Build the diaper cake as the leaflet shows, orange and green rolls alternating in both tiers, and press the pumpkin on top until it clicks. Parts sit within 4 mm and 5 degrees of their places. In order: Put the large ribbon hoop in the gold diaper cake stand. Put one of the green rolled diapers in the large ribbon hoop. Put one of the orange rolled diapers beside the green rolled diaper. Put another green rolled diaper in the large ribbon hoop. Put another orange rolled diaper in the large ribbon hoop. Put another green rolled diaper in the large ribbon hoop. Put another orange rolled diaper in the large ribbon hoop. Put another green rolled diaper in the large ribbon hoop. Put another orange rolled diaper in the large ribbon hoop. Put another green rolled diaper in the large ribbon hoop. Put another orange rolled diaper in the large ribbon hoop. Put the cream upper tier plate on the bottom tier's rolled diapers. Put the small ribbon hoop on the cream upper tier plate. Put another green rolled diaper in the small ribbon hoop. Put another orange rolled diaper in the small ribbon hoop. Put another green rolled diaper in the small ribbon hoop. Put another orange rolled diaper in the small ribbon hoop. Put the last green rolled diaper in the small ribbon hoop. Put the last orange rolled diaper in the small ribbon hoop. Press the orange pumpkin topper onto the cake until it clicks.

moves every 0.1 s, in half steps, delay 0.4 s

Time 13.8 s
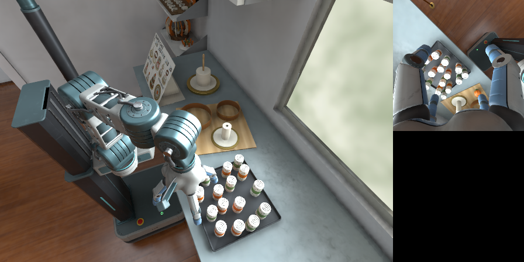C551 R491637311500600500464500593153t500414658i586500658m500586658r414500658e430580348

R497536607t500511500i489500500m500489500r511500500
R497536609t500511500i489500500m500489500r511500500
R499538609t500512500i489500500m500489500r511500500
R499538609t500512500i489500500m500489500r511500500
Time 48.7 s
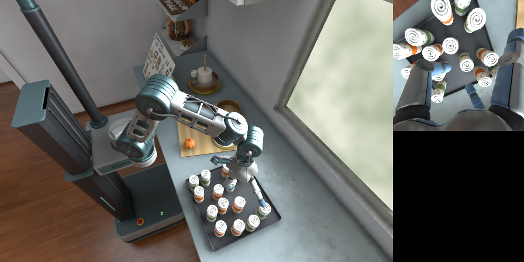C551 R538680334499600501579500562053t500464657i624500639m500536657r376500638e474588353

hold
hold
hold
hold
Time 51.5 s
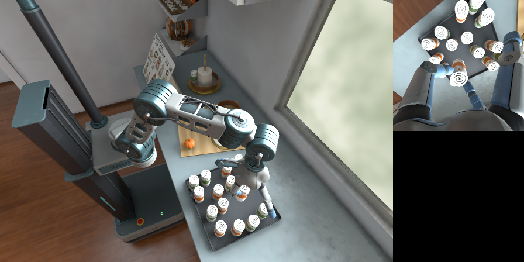C551 R539662324501600499582500558039t500472657i618500643m500530658r382500643e473589350

R478498610502514500500
R480496610502514502500
R479496608502514502500r499500499
R478496610502514500500r498500498
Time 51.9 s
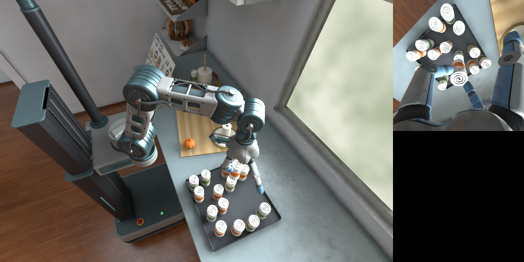C551 R534660348501600499588500548039t500472657i618500643m500530658r381500643e464583361

R478496610502514500500
R479496608502514500500
R481498608502514502500
R479498608502514502500
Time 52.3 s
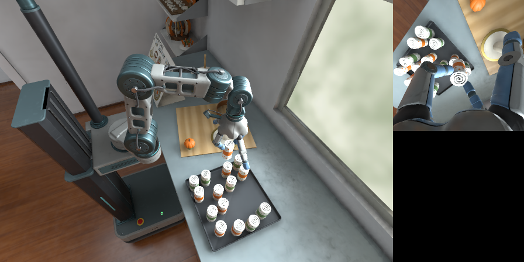C551 R530659368500600499592500539039t500472657i618500643m500530658r381500643e460581368

R479496608502514500500e503500525
R479496608500514500500e507500525
R479496608500514500500
R480496610502514500500
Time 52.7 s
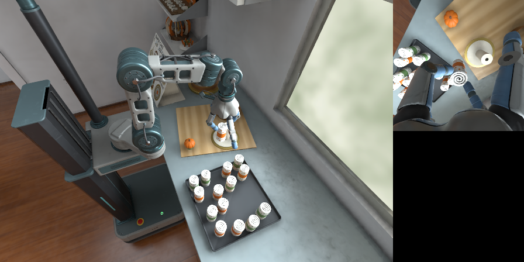C551 R525658394500600500596500528039t500472657i618500643m500530658r380500642e456580376

R478496610502514500500
R479496608502514500500
R479496608502514500500
R479498608502514500500
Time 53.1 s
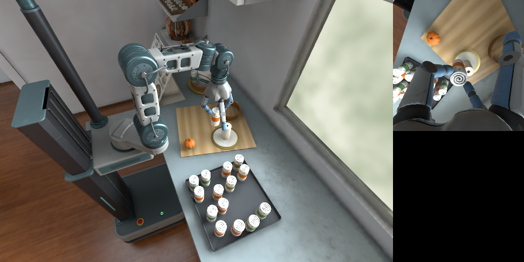C551 R520658415500600499598500519039t500472657i618500643m500530658r380500642e457580381

R479498608502514500500
R479496608500514500500
R479496608500514500500
R479498608502514500500
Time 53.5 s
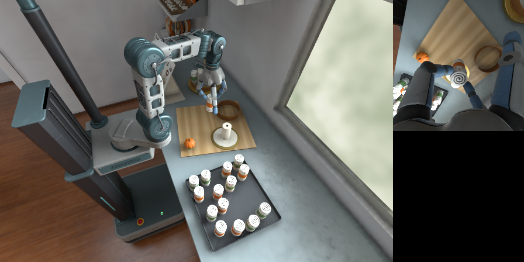C551 R515657440500600500600500507039t500472657i618500643m500530658r380500642e461580394

R479498608502514500500
R479496608502514500500
R478496610502514498500
R479498608500514498500
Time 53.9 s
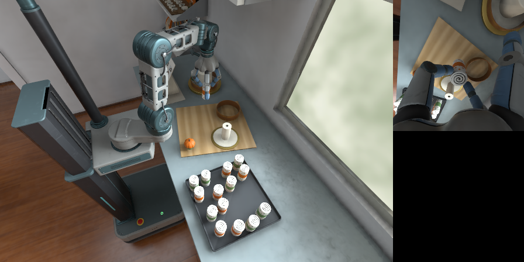C551 R510656463500600499600500496039t500472657i618500643m500530658r380500642e465581408

R479498608500514500500e513524583
R479502608502514500500
R479506606502514500500
R480512602502514498500
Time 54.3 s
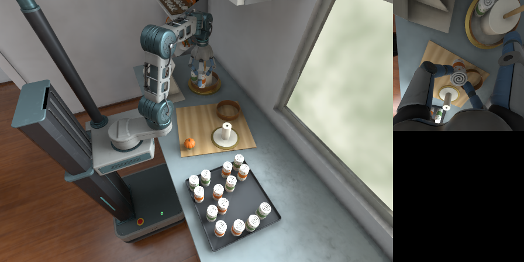C551 R506656484500600500599500486039t500472657i618500643m500530658r380500642e467583421

R481520594502514498500
R486536569502510498500
R495558538
R500564514
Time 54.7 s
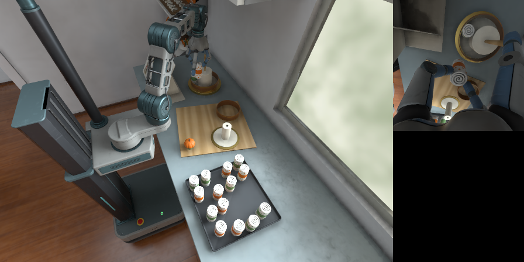C551 R501656506499600499597500475039t500472657i618500643m500530658r380500642e469588440

R500550502500500500500
R500530498
hold
hold
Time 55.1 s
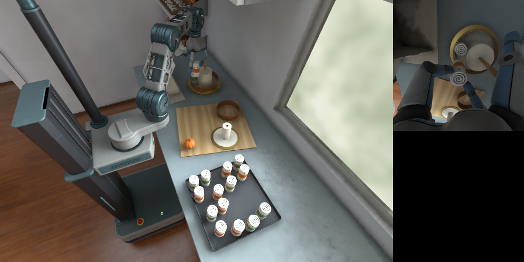C551 R499666519500600500595500470039t500472657i618500643m500530658r380500642e469594453

hold
hold
R500500500
hold
